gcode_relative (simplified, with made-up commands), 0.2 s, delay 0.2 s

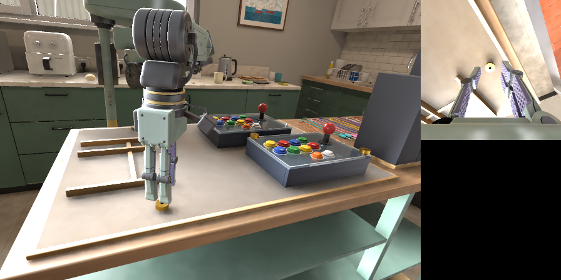R 879 -46 69, 0 0 -100, 82 -57 0, 41. Base. Camera 1231 -119 305, -85 38 -38, 38 92 8

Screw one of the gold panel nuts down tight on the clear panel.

G91 G1 X-0.2 Y-0.1 Z-9.8 A0.0 B0.0 C0.0 S35.2
